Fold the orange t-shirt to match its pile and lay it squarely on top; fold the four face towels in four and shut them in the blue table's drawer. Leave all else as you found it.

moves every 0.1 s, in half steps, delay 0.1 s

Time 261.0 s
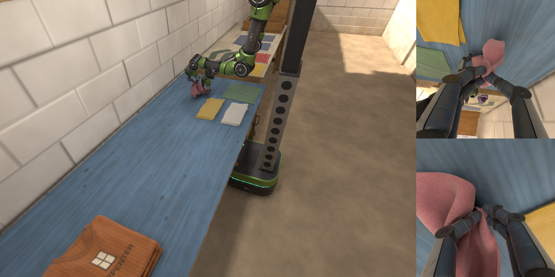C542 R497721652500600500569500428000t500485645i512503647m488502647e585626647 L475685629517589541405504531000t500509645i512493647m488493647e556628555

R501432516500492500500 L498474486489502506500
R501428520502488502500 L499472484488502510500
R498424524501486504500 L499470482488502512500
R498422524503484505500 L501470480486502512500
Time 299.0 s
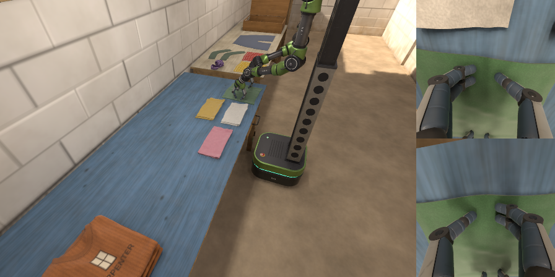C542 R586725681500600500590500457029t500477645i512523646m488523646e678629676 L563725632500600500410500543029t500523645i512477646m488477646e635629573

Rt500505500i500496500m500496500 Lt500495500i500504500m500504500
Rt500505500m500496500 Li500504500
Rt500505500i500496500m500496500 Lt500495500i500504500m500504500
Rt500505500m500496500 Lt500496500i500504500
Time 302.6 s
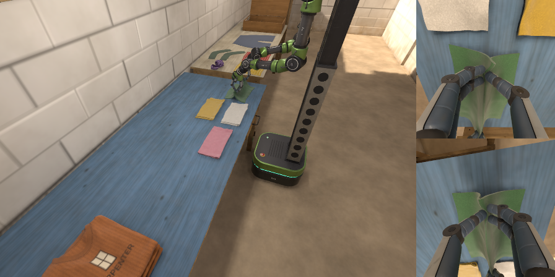C542 R579707684497600501591503459000t500493646i512510647m488510647e679629676 L556707635498600501409497542000t500507646i512491647m488491647e636629573

R470464513503498505500 L474464510501498506500
R470462513503498505500 L474462510501498506500
R470462513501498504500 L474464510503496505500
R470462513501498504500 L472462512503496505500
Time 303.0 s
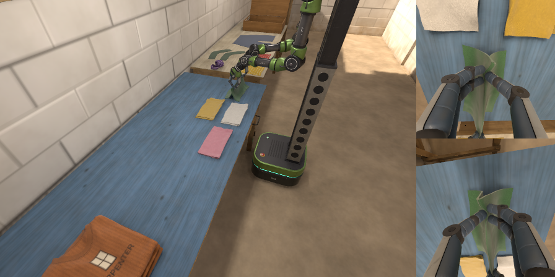C542 R573700687495600502591506460000t500493646i512510647m488510647e677629676 L551700637494600502409494540000t500507646i512491647m488491647e635629574

R470464513501498504500 L472462510
R470464513503498505500 L474462510501498504500
R470462513503498505500 L474462510501498504500
R474466512503498507500 L478468509501498506500
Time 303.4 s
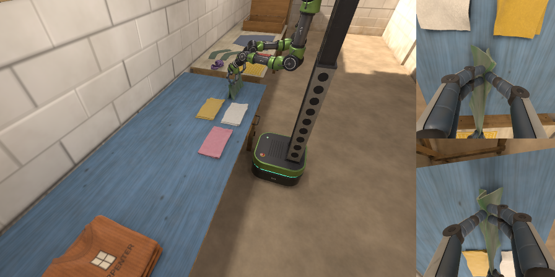C542 R567694689492600504592509461000t500493646i512510647m488510647e673629676 L546694639492600503408492539000t500507646i512491647m488491647e633629575

R495486503503498509500 L494486501503498509500
R517510495504498511500 L515510492504500511500
R534526487506498513500 L533526485506500513500
R539532484506500515500 L541532484506500515500
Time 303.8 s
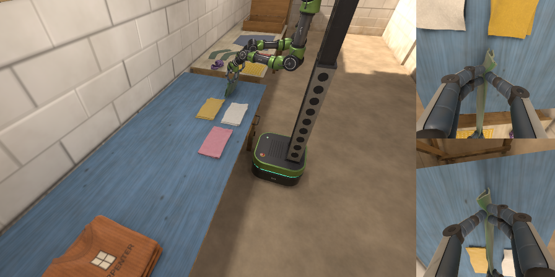C542 R568693689486599506591515462000t500493646i512510647m488510647e677629676 L547693638487599505409486538000t500507646i512491647m488491647e636629573

R541534484506500515500 L541534484506500515500
R539534484506500515500 L539534484506500515500
R541532484506500515500 L539534482506500515500
R543530482506500515500 L544532481506500515500
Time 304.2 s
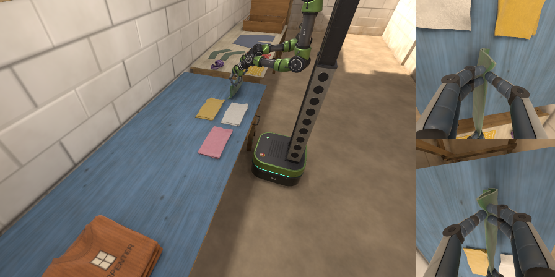C542 R574698686478597509590524463000t500493646i512510647m488510647e686629676 L553698636478597509410476537000t500507646i512491647m488491647e643629567

R546530481506500513500 L546530481506500513500
R546530481506500513500 L547528481506500513500
R546530481506500513500 L546528481506500513500
R546530481506500513500 L546530481506500513500
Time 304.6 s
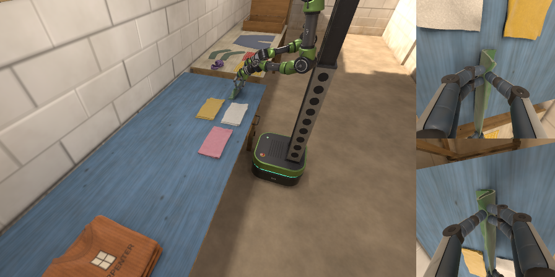C542 R582703683470595513587533464000t500493646i512510647m488510647e695628677 L561703632470595512413468536000t500508646i512491647m488491647e648627560

R545530483506500513500 L546530481506500513500
R545530483506500513500 L546530481506500513500
R543530482504500513500 L544530481506500513500
R541530484504500513500 L539530484506500513500
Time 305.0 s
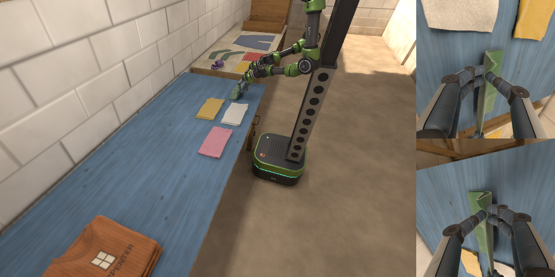C542 R589708680463591516585540465000t500493646i512510646m488510647e700626681 L568708629463591515415460535000t500508646i512491647m488491647e650626553

R539530484504500511500 L539532484504500511500
R539532484504500511500 L537532486504500511500
R539532484504500511500 L537532484504500511500
R539532486504500511500 L537532484504500511500
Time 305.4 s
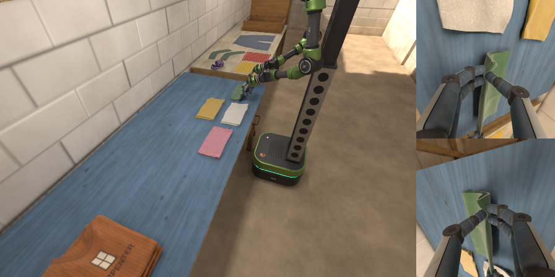C542 R596713677457588518582547466000t500493646i512510646m488510647e703625685 L575713627456588518418453534000t500508646i512491647m488491647e649625549

R537532486504500511500 L537530484504500511500
R537530486502500510500 L537530484504500511500
R535530485503500509500 L537530484505500509500
R535528485503500507500 L535528485503500507500
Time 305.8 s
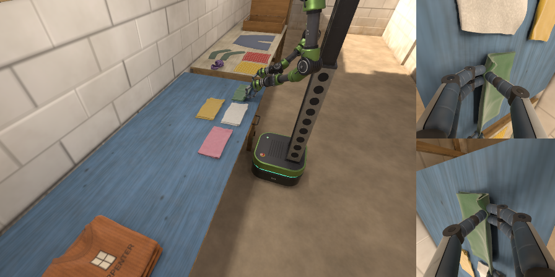C542 R602718675451585520578553467000t500493646i512510646m488510647e702625689 L581718624451585520422447532000t500508646i512492647m488491647e645624546

R535528485503500507500 L535526485501500504500
R532524489 L530526487501500504500
R524518492 L522518489
hold
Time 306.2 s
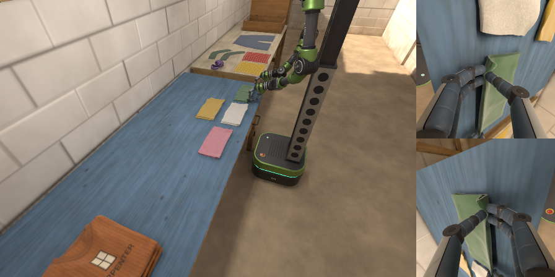C542 R607722673448583521577556468000t500493646i512510646m488510647e699625692 L586722622448583521423444532000t500508646i512492647m488491647e641624545

R504506499500500500500
hold
hold
R502500500t500513494i500492497 L502502500
Rt500505496i500498498m500497498 Lt500495497i500503498m500502498
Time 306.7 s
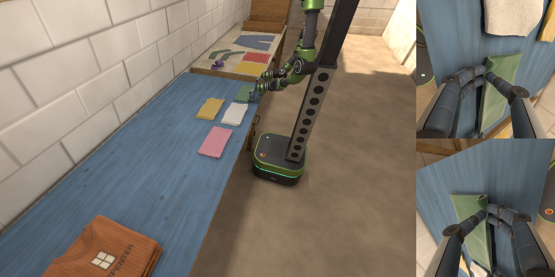C542 R608722672448583521577556468000t500493646i512510646m488510647e698625692 L587722622448583521423444532000t500508646i512492647m488491647e640624545

R504500499t500491499i500508500m500508500 L502500498t500509499i500491500m500491500
R502500498t500481499i500515500m500515500 L502500498t500518500i500484500m500484500
R502498498t500480500i500516501m500516500 L504498499t500520500i500483500m500483500
R502498498t500487500i500510500 Lt500513500i500489500m500489500
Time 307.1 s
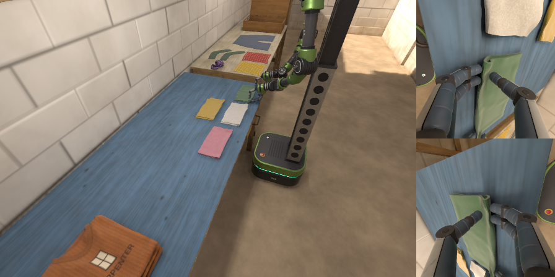C542 R608722672449583522577556468027t500478645i512522646m488521647e699625693 L587722621448583521423444532027t500522646i512479647m488479646e640624544

R502498498m500505500 L504498499t500505500
R504498499i500501500 L502498498m500499500
R507488497498500498500 L507488497500500498500
R511478496499500496500 L511476496499500496500
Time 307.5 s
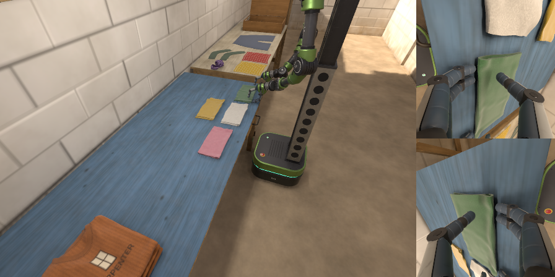C542 R609721672449583521577556468036t500473645i512526646m488526646e699625694 L588721621449583521423444532036t500528646i512474647m488474646e640624543

R513468494497500493500 L513468494497500493500
R515466494497500493500 L515466494497500493500
R513464494497500493500 L513466496497500493500
R513468496497500493500 L513468496497500493500
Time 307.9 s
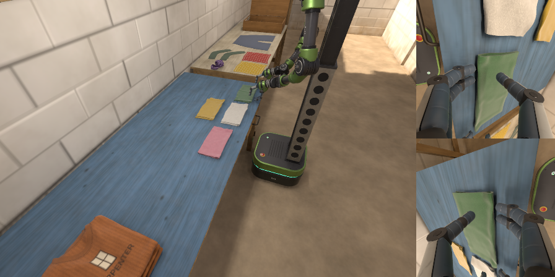C542 R611715671452585520579552467036t500473645i512526646m488526646e703623698 L590715620452585520421448532036t500528646i512474647m488474646e639622538

R509478497 L509478497
hold
L502498500
hold
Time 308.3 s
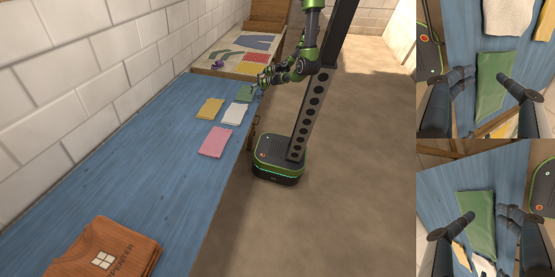C542 R613712671454587519580550466036t500473645i512526646m488526646e705622700 L591712620454587519420450533036t500528646i512474647m488474646e639621535

hold
B498501500
B493504500
B485509500
R503500496 B477514500
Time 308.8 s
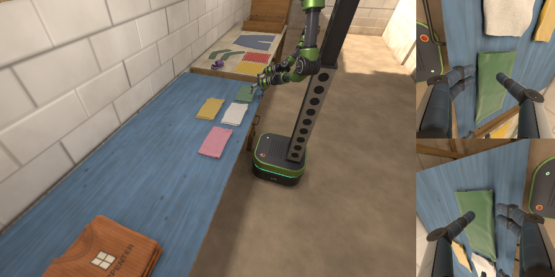C542 R613712669454587519580550466036t500473645i512526646m488526646e707622697 L592712619454587519420450533036t500528646i512474647m488474646e641621533

B469519501
B462523501
B456527501
B451530500
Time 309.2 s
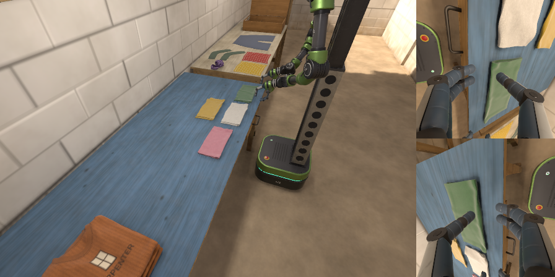C542 R623712656454587519580550467036t500473645i512526646m488526646e717622683 L602712605454587519420450533036t500528646i512474647m488474646e652621518

B446533500
B442535501
B440536501
B438537501
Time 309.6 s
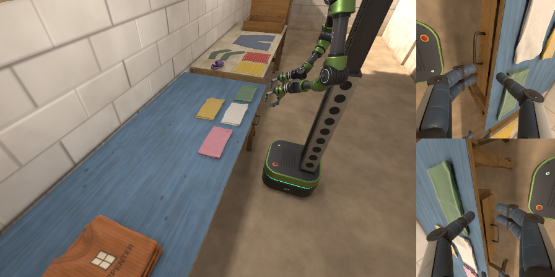C542 R639712634454587519580550467036t500473645i512526646m488526646e733622661 L618712583453587518420450533036t500528646i512474647m488474646e668621496

B438537501
B438537501
B440536501
B443535501
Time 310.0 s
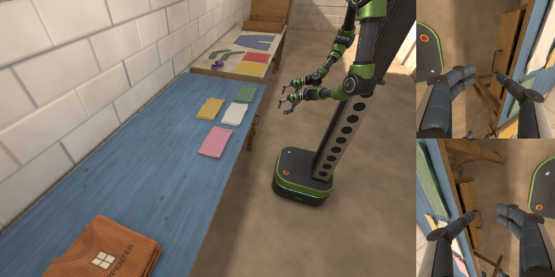C542 R657712610453586519580550467036t500473645i512526646m488526646e751622637 L636712559453586518420450532036t500528646i512474647m488474646e686621472

B448532501
B452529500
B458525500
B464522500
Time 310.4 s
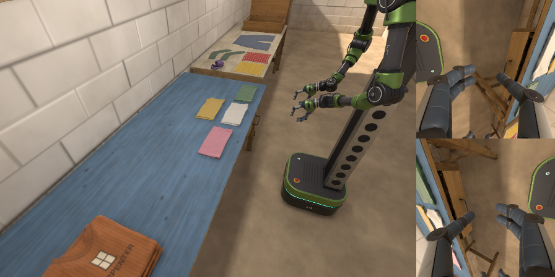C542 R672712589453586519580550467036t500473645i512526646m488526646e765622618 L651711538453586519420450532036t500528646i512474647m488474646e701621452

B472517501
B479513501
B487508500
hold
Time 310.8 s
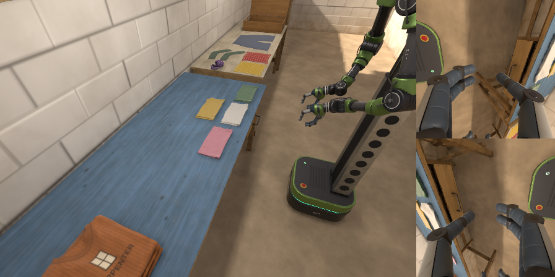C542 R679711579453586519580550467036t500473645i512526646m488526646e771622609 L659711528453586518420450532036t500528646i512474647m488474646e707621443

hold
hold
hold
hold
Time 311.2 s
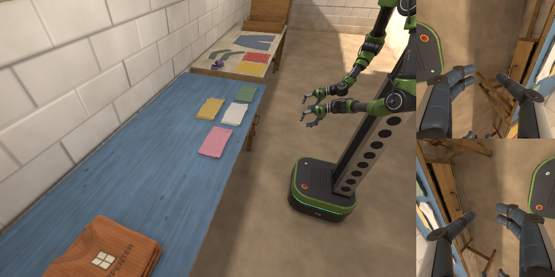C542 R679712579453587519580550467036t500473645i512526646m488526646e771622609 L659712528453587518420450532036t500528646i512474647m488474646e707621444

hold
R500504498 L500504498
R500512500e500510500 L500512500e500510500
R500522502e500520500 L500522502e500520500
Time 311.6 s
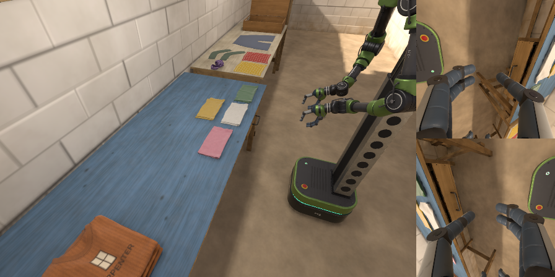C542 R680712578453586519580550467036t500473645i512526646m488526646e771622609 L659712527453586518420450532036t500528646i512474647m488474646e708621443

R500534500e502534500 L500534502e500534500
R500544500e500544500 L500544500e500544500
R500554500e498550500 L500554500e500550502
R500564500e495554495 L500564500e499554506
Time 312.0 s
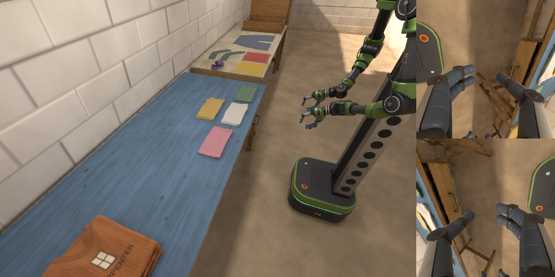C542 R680718579453587519580550467036t500473645i512526646m488526646e771629609 L659718528453587518420450532036t500528646i512474647m488474646e708628444

R500564500e495554495 L500564500e499554506
R500560500e496554497 L500560500e499552504
R500554500e500552500 L502554500e500552500
R500554500e500552500 L502554500e500552500
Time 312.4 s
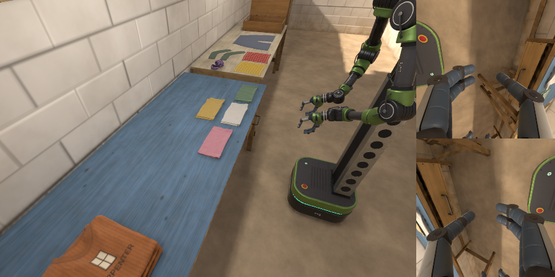C542 R679728579453586519580550467036t500473645i512526646m488526646e771638608 L659728528453586518420450532036t500528646i512474647m488474646e707637444

R500552500e502552502 L500552500e500552498
R500554500e500552502 L500552500e500552498
R500554500e500552500 L500554500e500552500
R502554500e500552500 L500554500e500552500
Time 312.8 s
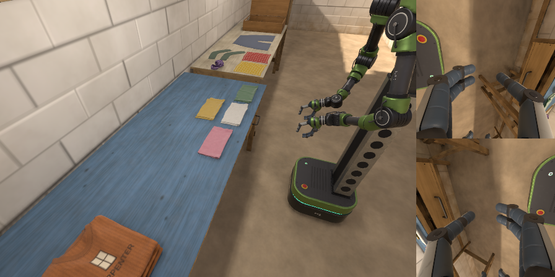C542 R679737579453586519580550467036t500473645i512526646m488526646e771647608 L659737528453587518420450532036t500528646i512474647m488474646e707646444

R500554500e500552500 L500556500e500552500
R500552500e500552502 L500552500e500552498
R500554500e500552500 L500554500e500552500
R500552498e500552502 L500552500e500552498
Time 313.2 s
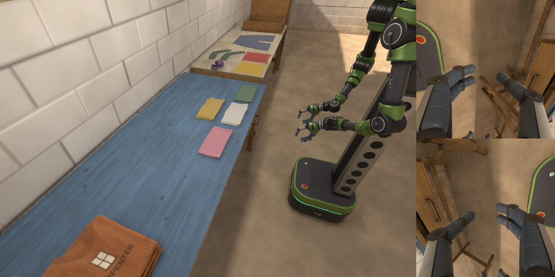C542 R679746579453586519580550467036t500473645i512526646m488526646e771656608 L659746528453586518420450532036t500528646i512474647m488474646e707655444

R500556500e498554500 L500556500e500554500
R500556500e500554500 L500556500e500554500
R500556500e500554500 L500556500e500554500
R500556500e500554500 L500556500e500554500
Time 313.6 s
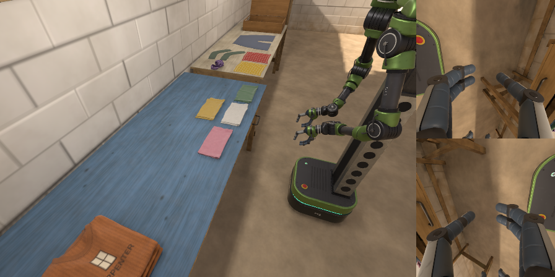C542 R679756579453586519580550467036t500473645i512526646m488526646e771666608 L659755528453587518420450532036t500528646i512474647m488474646e707665444

R500554500e500554500 L502554500e500554500
R500556500e500552500 L502556500e498552500
R500554500e500552500 L500554500e500552500
R502554500e500552502 L500554500e500552500
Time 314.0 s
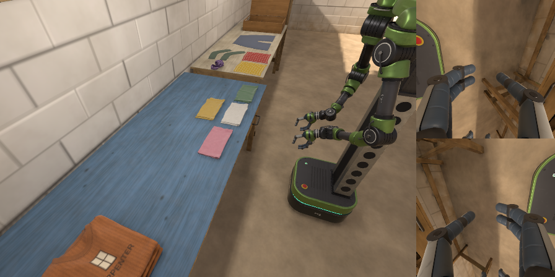C542 R679765579453587519580550467036t500473645i512526646m488526646e771675608 L659765528453587518420450532036t500528646i512474647m488474646e707674444

R500548500e502552502 L500548500e501550496
R500542500e505550505 L500542500e501548492
R500530500e505538505 L500530500e501538492
R502520500e503522505 L500520500e501522496
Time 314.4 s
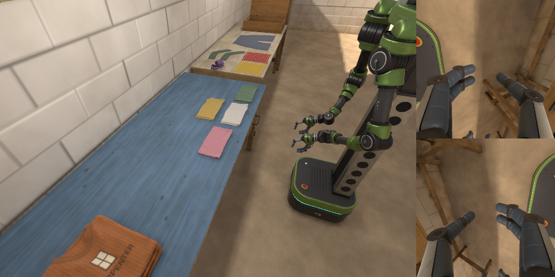C542 R679773579453587519580550467036t500473645i512526646m488526646e771683609 L659773528453587518420450532036t500528646i512474647m488474646e708682444

hold
hold
R500504500
hold
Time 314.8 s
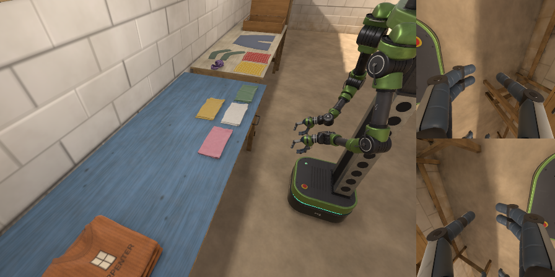C542 R680774579453587519580550467036t500473645i512526646m488526646e771684609 L659774528453587518420450532036t500528646i512474647m488474646e707683444

hold
R480484501502500502500 L484492485503494492500
R457464503503502507500t500503500i500498500m500497500 L466482470504486485500
R441448505505502509500t500502500m500498500 L454472458505478481500
R438446507504502511500t500503500i500497500m500497500 L452470458507476481500
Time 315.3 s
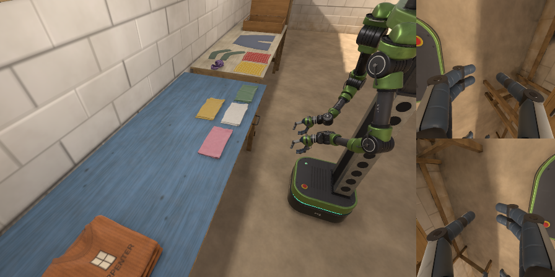C542 R675770579452585520579552467034t500474645i512525646m488525646e772685606 L656772525457589517416454528036t500528646i512474647m488474646e717682443

R436450506504500511500t500499500i500501500m500500501 L454470458507474483500
R436452506504500511500t500500501i500500501m500500501 L454472458505474483500
R436456508504500511500i500501500m500501500 L456472461504472485500
R436458508504500511500m500500499 L456472461504474485500
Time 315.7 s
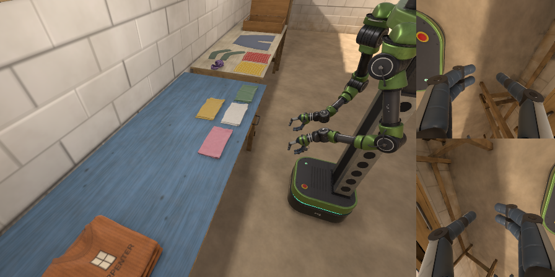C542 R664761580447582522576557468033t500474646i512524647m488524647e772686601 L648767517465593515408464513036t500528646i512474647m488474646e731681448

R434464508504500511500 L460472461504474485500
R434466508504500511500 L460474461502474484500
R434470508504500511500t500500499 L464474460502472484500
R436476508505500509500 L464476460502472486500
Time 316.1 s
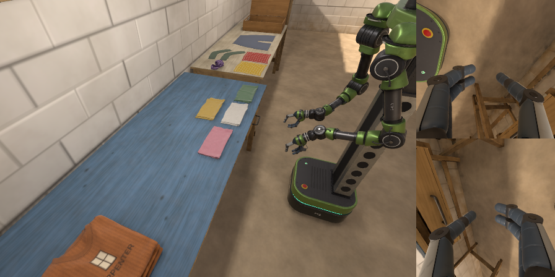C542 R653754581442578524572563470033t500475646i512524646m488524646e768688595 L641762511472595512404473497036t500528646i512474647m488474646e737682458

R434480508505500509500 L468476461502472486500
R434486508505500509500 L467476463502472486500
R432488508505500509500 L469476463500472488500
R432490508503500509500 L469476463500472488500
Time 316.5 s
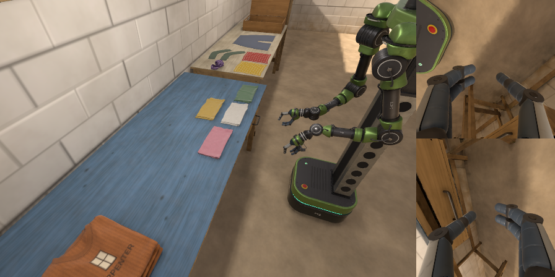C542 R641750583438574526568567472032t500475645i512524646m488524646e762690591 L635757504479597510404481480036t500528646i512474647m488474646e737683465

R432490510503500509500 L471478463500470488500
R434492510503500509500 L471476463500470488500
R431494512505500509500 L473478463500470490500
R432494510505500509500 L473478465500472490500
